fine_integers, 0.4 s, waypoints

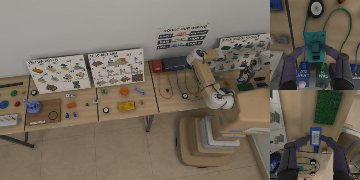R 350 -98 117, -1 0 -100, -97 -26 1, 25, tips 0 -19 145, 0 22 146. L 383 190 74, 0 -1 -100, -28 96 -1, 40, tips 0 29 146, 0 -28 147. Base. Camera -394 729 1437, 42 1 -91, 4 -100 1
34972,-9849,11724,24847,-19084,-142,2460,0,-1911,14491,0,2209,14579,38308,19035,7369,4451,-31091,85,4047,0,2881,14604,0,-2826,14692,0,0,0

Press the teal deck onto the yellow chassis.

33511,-5838,10933,22895,-21309,-215,1095,0,1303,12787,0,-2875,10988,38325,19000,12854,4450,-31041,37,2608,0,-947,12735,0,2421,11462,7,-10,-1
